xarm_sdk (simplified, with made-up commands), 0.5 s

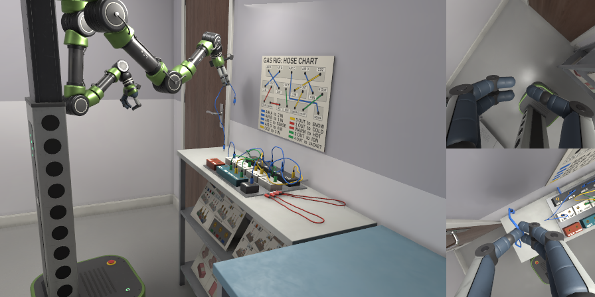R 740 -43 1230, 32 -18 -93, -51 -86 -1, 0, tips 0 -5 146, 12 5 147, -12 6 147. L 359 342 1057, 11 33 -94, 48 -84 -24, 16, tips 0 17 130, 12 -16 131, -12 -16 130. Base. Camera -299 -1572 1334, 54 80 -24, 83 -55 3
right.set_servo_cartesian([740.2, -42.5, 1229.6, -179.6, -21.8, -30.6])
right.set_gripper_position(0)
right.move_thumb(0.0, -5.3, 146.0)
right.move_index(11.5, 4.6, 147.5)
right.move_middle(-11.5, 6.3, 147.0)
left.set_servo_cartesian([358.6, 341.8, 1057.4, -165.6, -14.4, 26.3])
left.set_gripper_position(108)
left.move_thumb(0.0, 17.1, 129.8)
left.move_index(11.5, -16.0, 130.7)
left.move_middle(-11.5, -16.1, 130.5)
base.move(0.0, 0.0, 0.0)

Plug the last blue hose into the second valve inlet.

right.set_servo_cartesian([718.4, -35.9, 1155.8, -179.5, -21.1, -27.2])
right.set_gripper_position(1)
right.move_thumb(0.0, 2.2, 142.7)
right.move_index(11.5, -2.5, 145.1)
right.move_middle(-11.5, 0.2, 144.7)
left.set_gripper_position(109)
left.move_thumb(0.0, 17.6, 130.0)
left.move_index(11.5, -15.5, 131.1)
left.move_middle(-11.5, -15.3, 130.9)
base.move(0.1, 0.0, 0.0)
